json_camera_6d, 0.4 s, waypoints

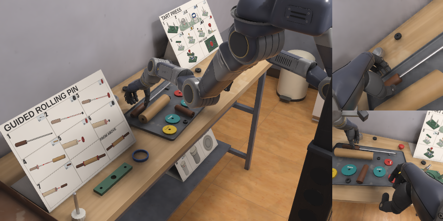R 208 -89 1524, -32 90 31, -63 -44 64, 19, tips 17 23 106, 17 71 107, 6 43 74, -10 40 66, -22 39 59. L -106 -38 1568, 2 80 60, 81 33 -48, 36, tips 15 -21 125, 21 -72 126, 4 -72 125, -12 -73 122, -28 -75 109. Base. Camera 904, 0 -82 -57
{"right": {"position": [0.208, -0.089, 1.524], "rotation": [-0.712, -0.008, -0.703, -0.628, -0.442, 0.641], "gripper": 0.019, "thumb": [0.017, 0.023, 0.106], "index": [0.017, 0.071, 0.107], "middle": [0.006, 0.043, 0.074], "ring": [-0.010, 0.040, 0.066], "little": [-0.022, 0.039, 0.059]}, "left": {"position": [-0.106, -0.038, 1.568], "rotation": [0.582, -0.496, 0.645, 0.813, 0.332, -0.478], "gripper": 0.036, "thumb": [0.015, -0.021, 0.125], "index": [0.021, -0.072, 0.126], "middle": [0.004, -0.072, 0.125], "ring": [-0.012, -0.073, 0.122], "little": [-0.028, -0.075, 0.109]}, "base": [0.000, 0.000, 0.000]}

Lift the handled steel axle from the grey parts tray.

{"right": {"position": [0.208, -0.089, 1.524], "rotation": [-0.712, -0.008, -0.703, -0.628, -0.442, 0.641], "gripper": 0.020, "thumb": [0.017, 0.023, 0.106], "index": [0.017, 0.071, 0.108], "middle": [0.006, 0.043, 0.074], "ring": [-0.010, 0.041, 0.066], "little": [-0.021, 0.039, 0.059]}, "left": {"position": [-0.105, -0.018, 1.582], "rotation": [0.581, -0.499, 0.643, 0.814, 0.330, -0.479], "gripper": 0.036, "thumb": [0.015, -0.021, 0.125], "index": [0.021, -0.072, 0.126], "middle": [0.004, -0.072, 0.125], "ring": [-0.012, -0.073, 0.122], "little": [-0.028, -0.075, 0.109]}, "base": [0.000, 0.000, 0.000]}
